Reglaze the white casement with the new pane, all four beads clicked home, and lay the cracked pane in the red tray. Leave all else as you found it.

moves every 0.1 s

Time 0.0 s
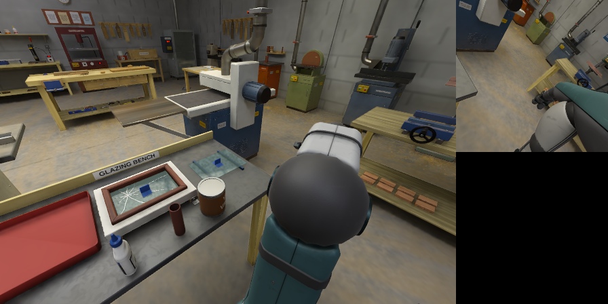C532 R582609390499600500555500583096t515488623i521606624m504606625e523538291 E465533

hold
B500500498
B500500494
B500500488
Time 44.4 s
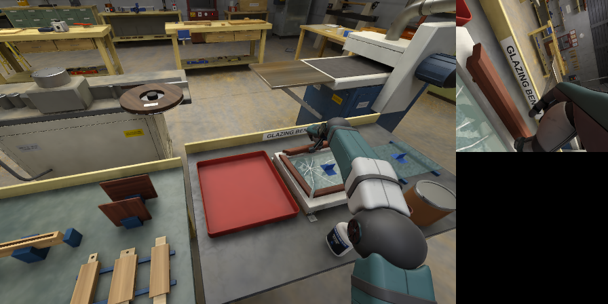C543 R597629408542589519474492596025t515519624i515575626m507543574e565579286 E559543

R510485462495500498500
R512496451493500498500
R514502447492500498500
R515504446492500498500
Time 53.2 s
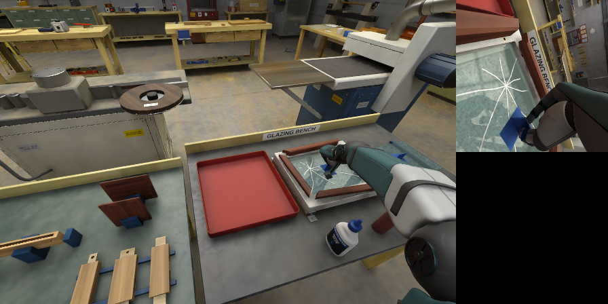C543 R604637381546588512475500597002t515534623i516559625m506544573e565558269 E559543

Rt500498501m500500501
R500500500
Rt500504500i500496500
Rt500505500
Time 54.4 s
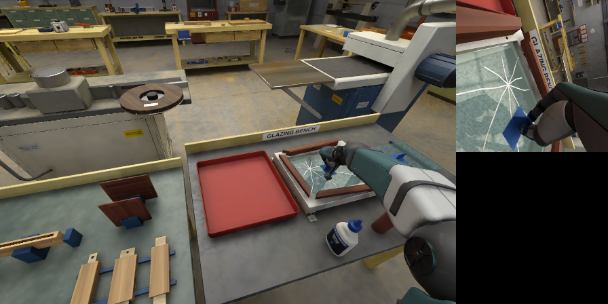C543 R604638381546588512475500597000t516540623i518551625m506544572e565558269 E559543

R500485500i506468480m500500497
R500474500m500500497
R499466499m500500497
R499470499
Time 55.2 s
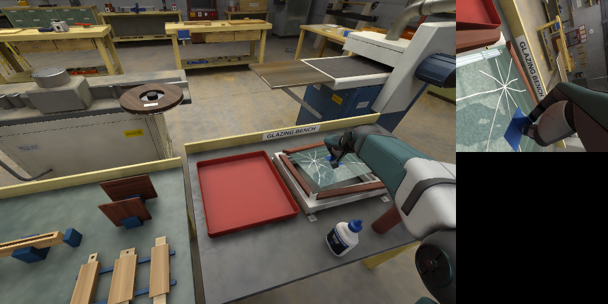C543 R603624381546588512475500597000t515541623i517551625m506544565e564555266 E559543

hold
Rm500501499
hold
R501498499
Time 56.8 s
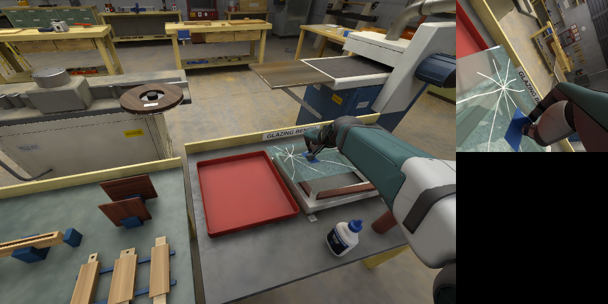C543 R573614375529595512479494598000t515541623i517551625m506545563e554546256 E559543

R445492490500501510500
R444495489500501510500
R444496489499501510500
R443496489498501510500
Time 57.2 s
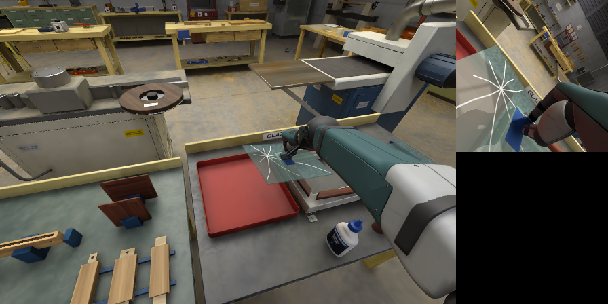C543 R550612371516598512482491598000t514541623i517551625m506545563e548543251 E559543

R443497489498501510500
R443496489498500509500
R444497489498500509500
R447502490498500509500t508532483
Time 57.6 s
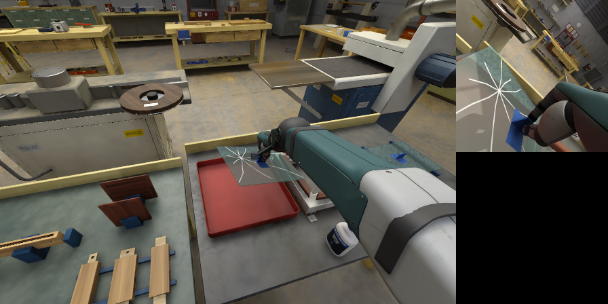C543 R527611366503600509483492598000t514541623i517551625m506545563e543542248 E559543

R454509492498501508500
R468520494498500505500
R482529496499500503500
R493534498
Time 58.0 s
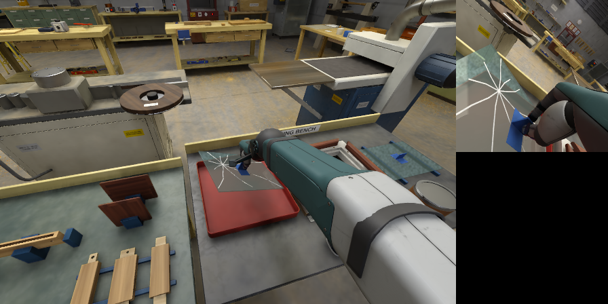C543 R513620364496600506485493599000t514541623i517551625m506545563e540543250 E559543

R497533499
R499529499
R500522499
R500518499
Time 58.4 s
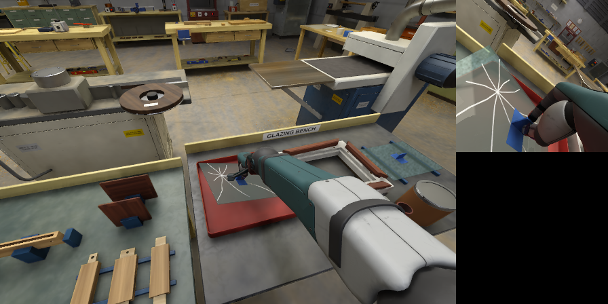C543 R512633364495600506485493599000t514541623i517551625m506545563e539545254 E559543

R500516500
R500516500
R500517499
R500517499
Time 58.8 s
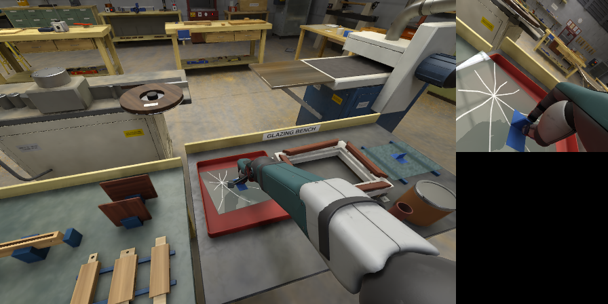C543 R512641364495600506485493599000t514541623i517551625m506545563e538547257 E559543

R500516500
R500515500t510532483
R499512499
R498507498
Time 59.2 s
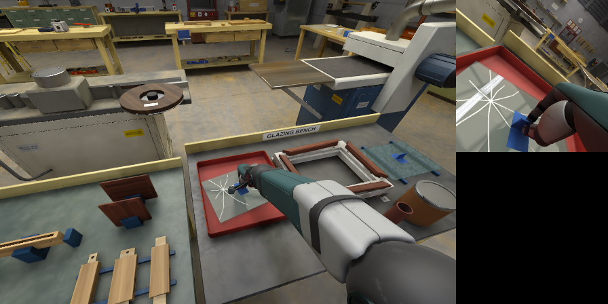C543 R513648364495600507485493599000t514541623i517551625m506545563e538549260 E559543

hold
hold
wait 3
R497498500
R497498500499500501500
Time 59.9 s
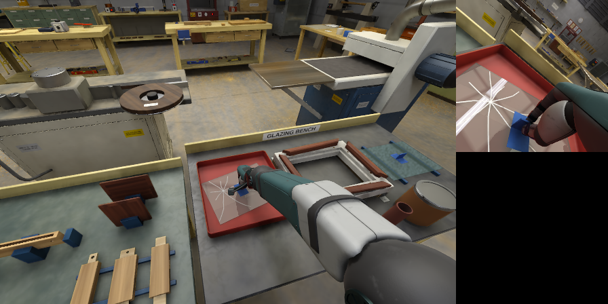C543 R512648364495600507485493599000t514541623i517551625m506545563e538550260 E559543

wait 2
R498500499500500500500t508525488i505475487
Rt503509497i502491497
R498499499t500499500i500501500
R498499499500500500500t500497500i500503500
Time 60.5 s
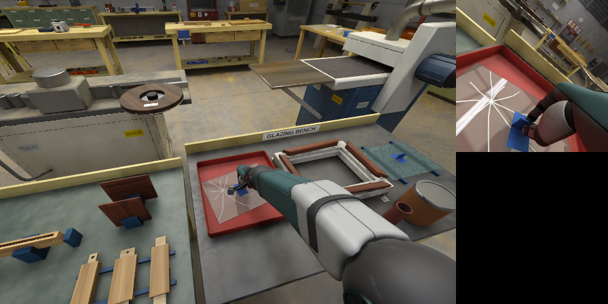C543 R512648364495600506484493599000t514540623i517553626m506545563e537550261 E559543

Rt500495500i499504499
Rt501485500i498515499m500498503
Rt501487501i498514500m500498505
Rt501492501i499509501m500499507
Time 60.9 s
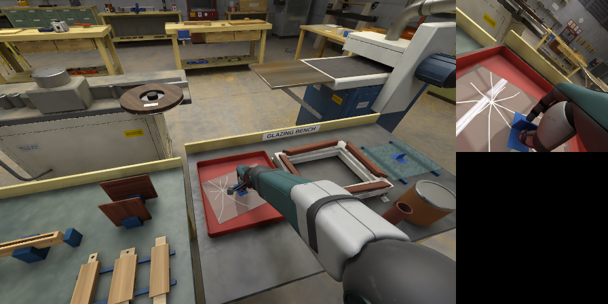C543 R512648364495600506484493599012t514528624i516566625m507543566e537550260 E559543

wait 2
Rm500500502
Rm500500502
Rm500500502
Rm500500502
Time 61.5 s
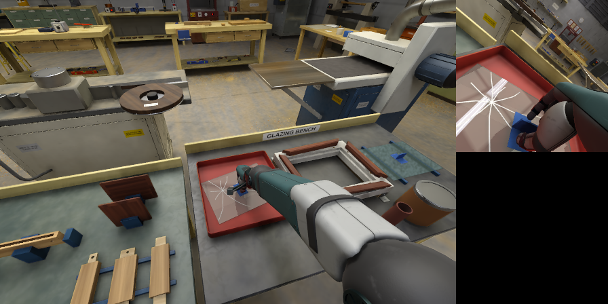C543 R512648364495600506484493599015t515525624i515568626m507543572e537550260 E559543

R500499500
R500493500m500501502
R500485500
R500473500
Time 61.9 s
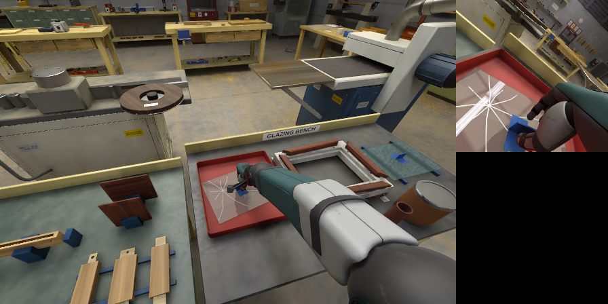C543 R512644364495600506484493599015t515525624i515568626m507544574e538549259 E559543

R500463500
R500457500
R500458499
R500468500
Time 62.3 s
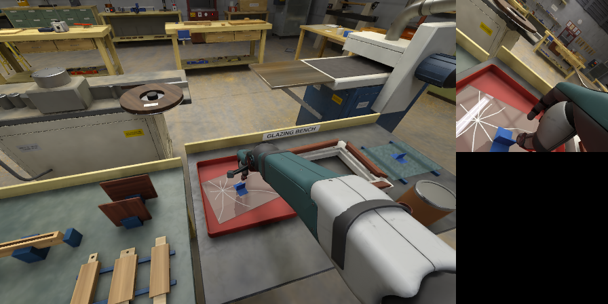C543 R512627364495600506484493599015t515525624i515568626m507544575e539545253 E559543

R500480500
R500491500
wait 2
R500500500
hold
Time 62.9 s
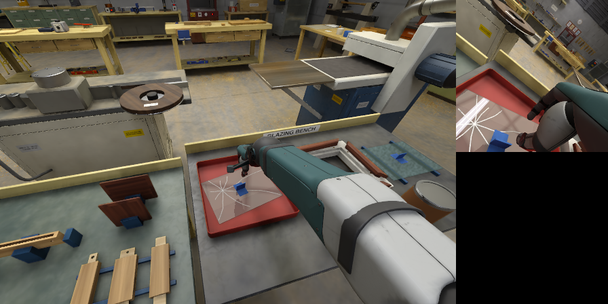C543 R512623364495600506484493599015t515525624i515568626m507544575e539544251 E559543

hold
R501500500
R502500500
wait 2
R500500500
hold
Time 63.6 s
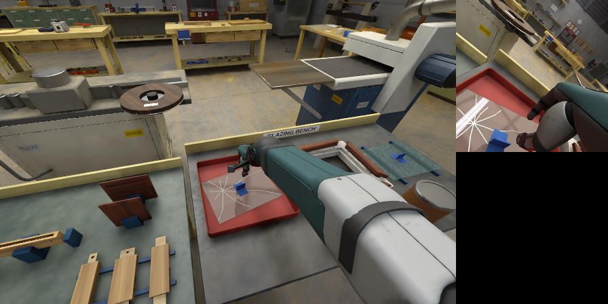C543 R512623364495600506484493599015t515525624i515568626m507544575e539544251 E559543

B502500496
B508500484
B516500468
R503500501 B524499454
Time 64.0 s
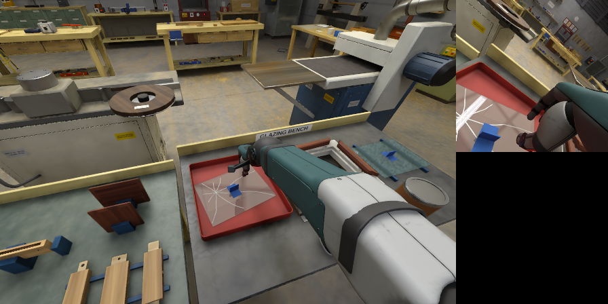C543 R513623364496600506484493599015t515525624i515568626m507544575e540544251 E559543

B529499444
R501500500 B533498437
B534498433
B534498434
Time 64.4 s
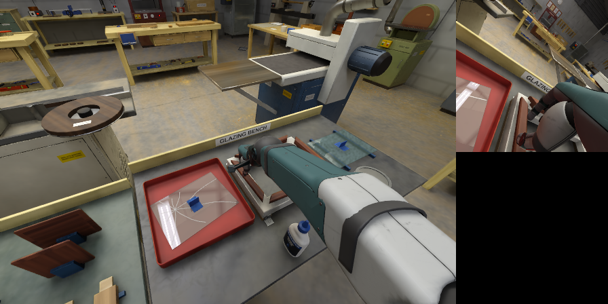C543 R513623364496600506485493599015t515525624i515568626m507544575e540544251 E559543

B530499442
B525499452
B517499464
B509500480
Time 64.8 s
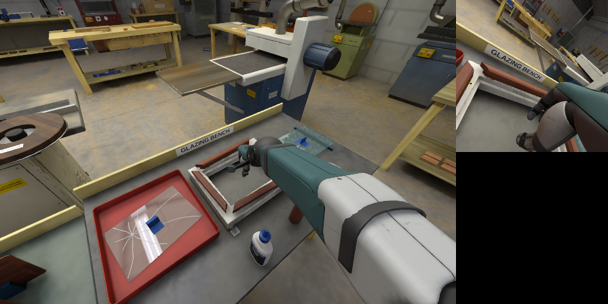C543 R512624364495600506484493599015t515525624i515568626m507544575e539544251 E559543

R498499499 B505500494
B512500500
R501500500 B524500503
B536500506
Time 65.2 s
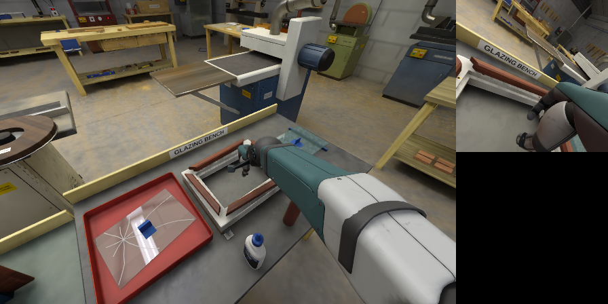C543 R512623364496600506484493599015t515525624i515568626m507544575e540544251 E559543

B546500510
B555501512
B561501513
B565501512
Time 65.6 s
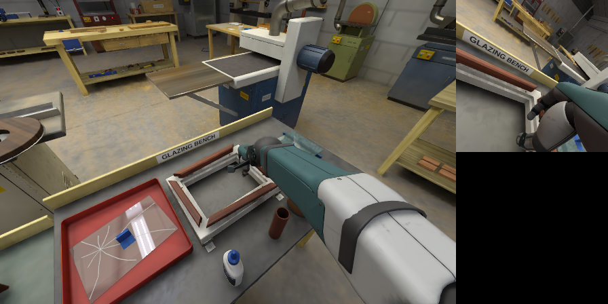C543 R512623364495600506484493599015t515525624i515568626m507544575e539544251 E559543

B567501512
B566501513
B562501511
B556501510
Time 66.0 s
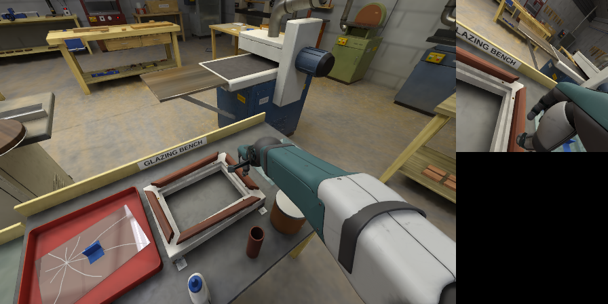C543 R512623364495600506484493599015t515525624i515568626m507544575e539544251 E559543

B548501508
B538500506
B527500503
B515500502
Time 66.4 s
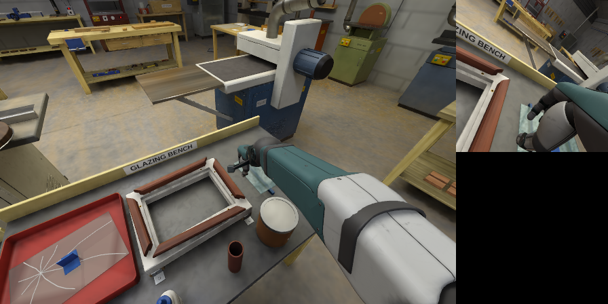C543 R512624364495600506484493599015t515525624i515568626m507544575e539544251 E559543

hold
hold
hold
hold
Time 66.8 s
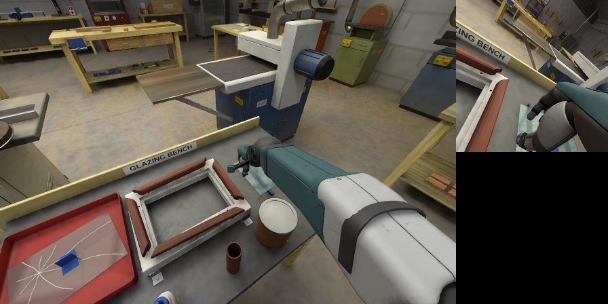C543 R512623364495600506484493599015t515525624i515568626m507544575e539544251 E559543

hold
hold
hold
R503501503500499499500
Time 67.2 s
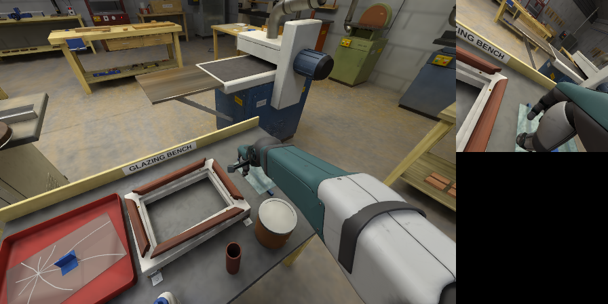C543 R512623364495600506484493599015t515525624i515568626m507544575e539544251 E559543

R507503507501498497500
R514505513502496494500
R521508518503493491500
R526510523503492489500
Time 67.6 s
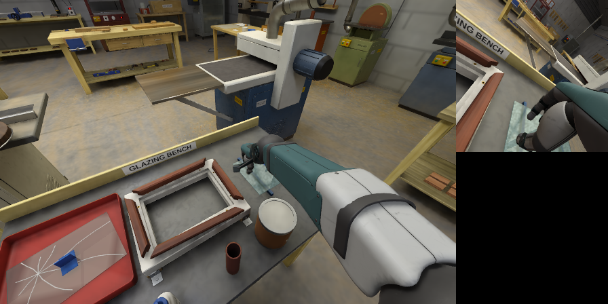C543 R518626369503600509478492597015t515525624i515568626m507544575e540546255 E559543

R530512527504491487500
R532512529504490486500
R532512529503490486500
R531512528503490486500
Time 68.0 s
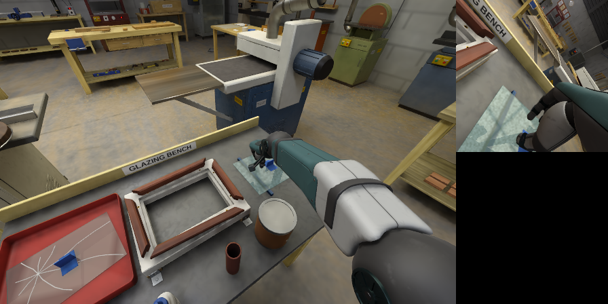C543 R531631381520597515463494593015t515525624i515568626m507544575e542552265 E559543

R530512527503490486500
R529511524503491487500
R525509521503492489500
R518506515502495493500
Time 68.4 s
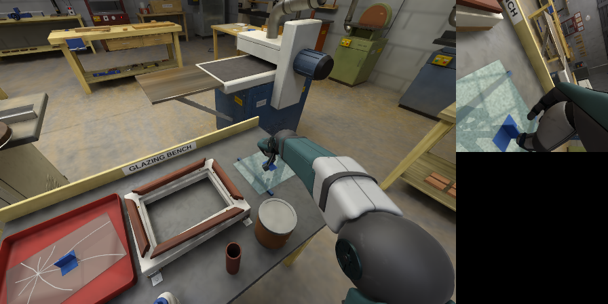C543 R543635392535591522449499586015t515525624i515568626m507544575e545559273 E559543

R511504509501497496500
hold
R502500501500499499500
hold
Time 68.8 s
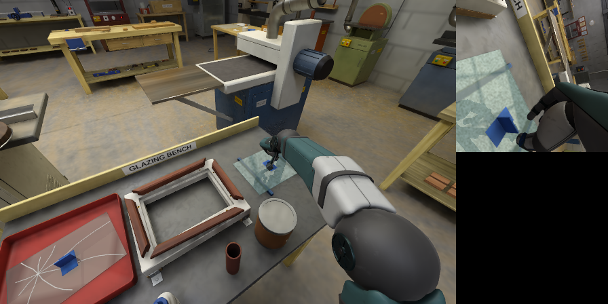C543 R546636395538589524447500585015t515525624i515568626m507544575e546561275 E559543

hold
R500505499t501505500i500494500
R500511499
R499516500t500505500
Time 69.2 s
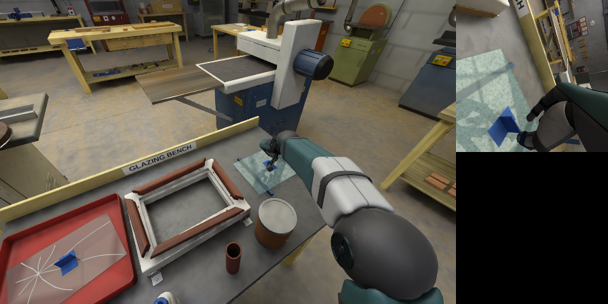C543 R546637395538589524447500585011t515528624i515565626m507544575e546562276 E559543

R499518500501500500500t501508498i501492497m500500499
R500516500t500502500i500499500m499500500
R500513499
R500508500
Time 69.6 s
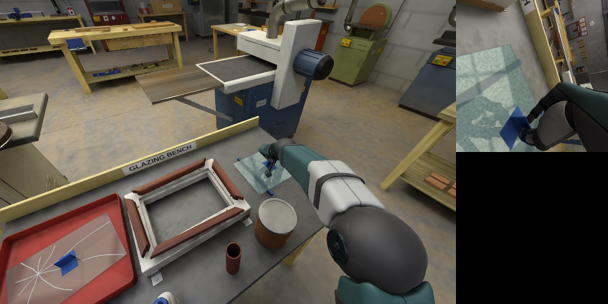C543 R546645395538589524447500585004t516533624i516561625m506544574e546564277 E559543

hold
hold
Rt500505500i501494500
hold
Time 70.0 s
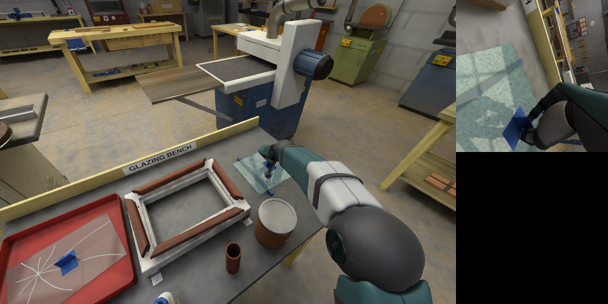C543 R546646395538589524447500585002t515534624i516559626m506544574e546564278 E559543

Rt500505500i501493500
Rt499505500i500494500
Ri500495499
Rt500503499i500495498
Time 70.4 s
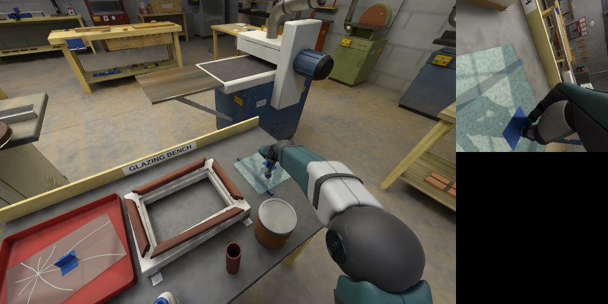C543 R546646395538589524447500585000t515538625i516553626m506544574e546564277 E559543

Rt502516493i503483492m501500498
Rt504529486i506472485m501500497
R500498499t504534481i507467480m500500497
R500493499m500500497
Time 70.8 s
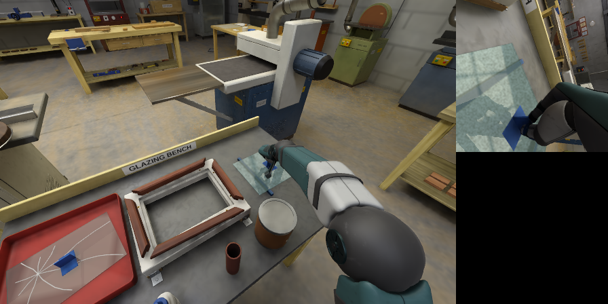C543 R546646394538589524447500585000t516540624i517551625m506544571e546564277 E559543

R500485500t504533482i507467480m500500497
R500470500m500500497
R500459499m500500497
R499452499
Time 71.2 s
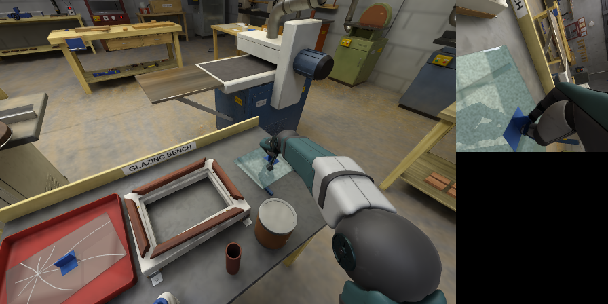C543 R546634395538589524447500585000t515540624i517551625m506544568e546561275 E559543

R499455499i507467479m500500497
R500464499
R500477499m500500497
R500488499
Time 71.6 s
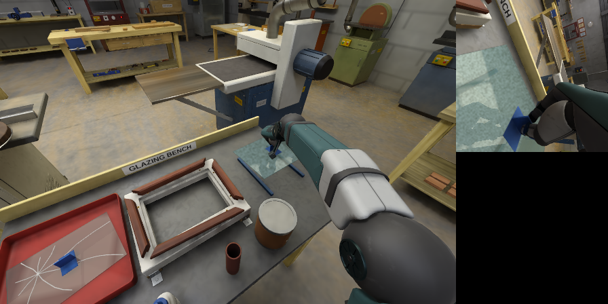C543 R546622395538589524447500585000t515540624i517551625m506544564e546558272 E559543

R500494499
Rm500501499
hold
hold
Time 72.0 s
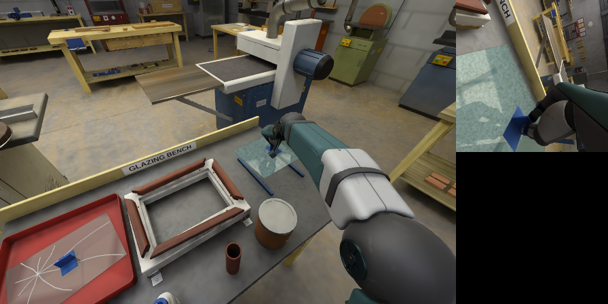C543 R546621395538589524447500585000t515540624i517551625m506545563e546558272 E559543

B495500501
B486500501
B475500500
B466500499
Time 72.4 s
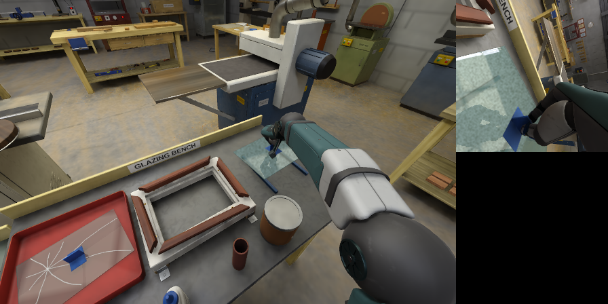C543 R546622395538589524447500585000t515540624i517551625m506545563e547558273 E559543

R500497498 B457500499
B449500499
B442500500
B437500500
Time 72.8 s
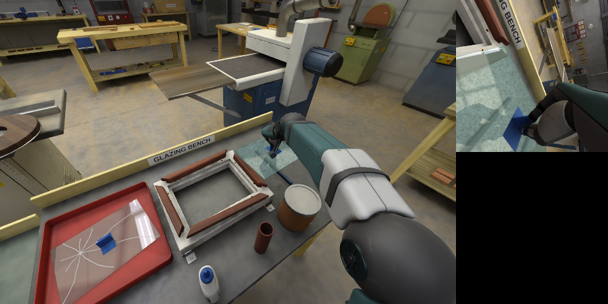C543 R546622394538589524447500585000t515540624i517551625m506545563e549558273 E559543

B433500500
B431500499
B430500500
B430500500
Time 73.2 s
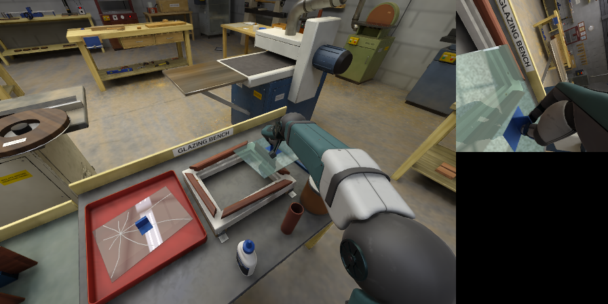C543 R546622394538589524447500585000t515540624i517551625m506545563e549558274 E559543

B433500500
B437500500
B442500500
B449500500
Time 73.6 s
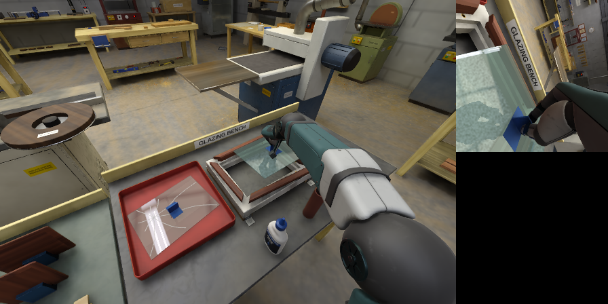C543 R546621394538589524447500585000t515540624i517551625m506545563e549558273 E559543

B457500500
B465500500
B474500500
B485500500
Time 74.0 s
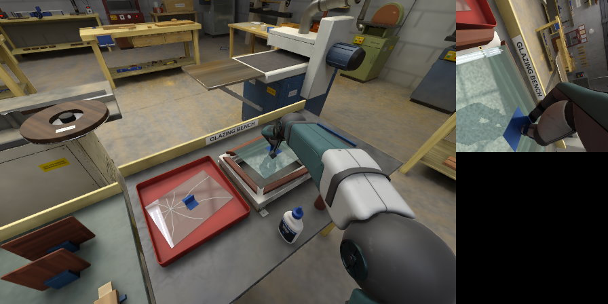C543 R546621395538589524447500585000t515540624i517551625m506545563e547558272 E559543

hold
R501498500
hold
hold
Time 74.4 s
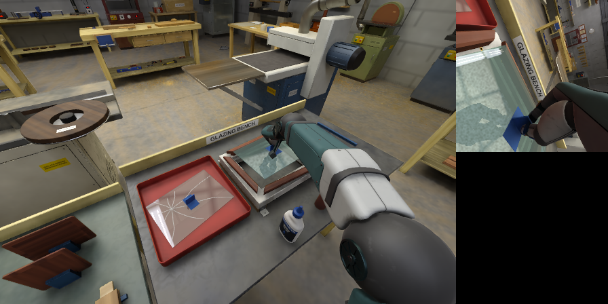C543 R546622395538589524447500585000t515540624i517551625m506545563e546558272 E559543

R499501497501501501500
R500507496503502502500
R501515496503501501500
R502520496503501501500
